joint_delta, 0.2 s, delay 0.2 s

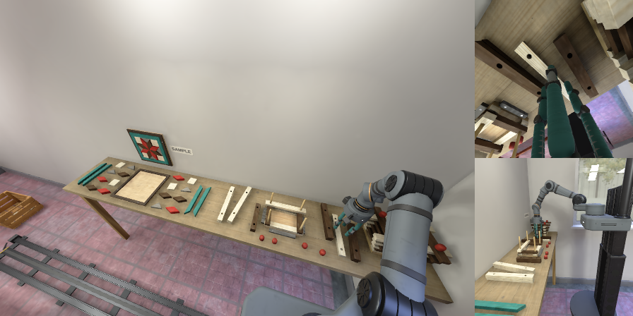R joints 48 -32 57 90 -10 38 -26, 565 -231 54, 0 0 -100, 1 -100 0, 49. Torso joints 874. Base. Camera 22 192 869, 74 21 -64, 27 -96 0

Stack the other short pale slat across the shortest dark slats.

R493508528482503489517500 B500500500
